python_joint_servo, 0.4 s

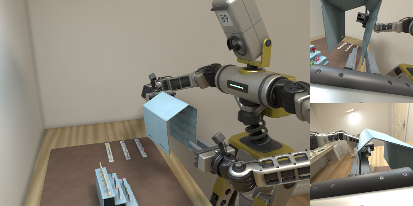R joints 58 56 -60 117 -29 36 -73, 384 -27 303, 0 100 0, 100 0 0, 1. L joints 71 70 -92 104 2 56 -111, 395 143 219, 0 -100 1, -100 0 1, 23. Torso joints 433. Base. Camera 856 816 605, -41 -86 -29, -90 43 -2
right.servo_j([1.015, 0.977, -1.055, 2.050, -0.499, 0.623, -1.269])
right.gripper.move(0.001)
left.servo_j([1.242, 1.227, -1.608, 1.821, 0.030, 0.980, -1.941])
left.gripper.move(0.023)
torso.move(0.433)
base.move(0.000, 0.000, 0.000)

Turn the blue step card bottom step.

right.servo_j([1.020, 0.977, -1.056, 2.053, -0.500, 0.619, -1.263])
right.gripper.move(0.000)
left.servo_j([1.273, 1.147, -1.649, 1.938, 0.048, 0.785, -1.976])
left.gripper.move(0.000)
torso.move(0.432)
